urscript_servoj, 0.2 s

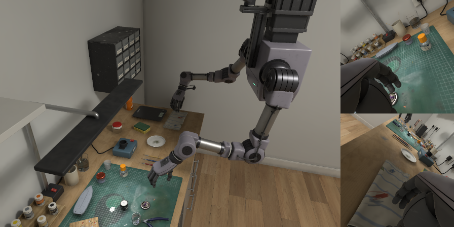R joints 5 42 76 82 -76 -84, 413 -465 49, 4 3 -100, 40 92 4, 40, tips 15 19 124, 23 74 126, 5 75 125, -13 75 122, -34 75 110. L joints 3 2 102 -5 -68 11, 499 300 103, 0 0 -100, -98 -18 0, 55, tips 15 -11 124, 24 -82 125, 5 -82 126, -14 -82 122, -36 -83 109. Torso joints 700. Base. Camera 461 1143 960, 1 -86 -51, -100 -3 4
servoj([0.0819, 0.7401, 1.3269, 1.4240, -1.3190, -1.4600]) # right
rq_move(149) # right
set_thumb([0.015, 0.019, 0.124]) # right
set_index([0.023, 0.074, 0.126]) # right
set_middle([0.005, 0.075, 0.125]) # right
set_ring([-0.013, 0.075, 0.122]) # right
set_little([-0.034, 0.075, 0.110]) # right
servoj([0.0532, 0.0355, 1.7782, -0.0817, -1.1928, 0.1922]) # left
rq_move(108) # left
set_thumb([0.015, -0.011, 0.124]) # left
set_index([0.024, -0.082, 0.125]) # left
set_middle([0.005, -0.082, 0.126]) # left
set_ring([-0.014, -0.082, 0.122]) # left
set_little([-0.036, -0.083, 0.109]) # left
set_torso([0.700])
set_base([0.000, 0.000, 0.0000])

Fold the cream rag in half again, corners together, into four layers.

servoj([0.1287, 0.7203, 1.2822, 1.4064, -1.4082, -1.5561]) # right
rq_move(147) # right
set_ring([-0.014, 0.074, 0.122]) # right
set_thumb([0.015, -0.012, 0.124]) # left
set_index([0.024, -0.081, 0.125]) # left
set_ring([-0.014, -0.081, 0.122]) # left
set_base([0.000, 0.000, -0.0001])
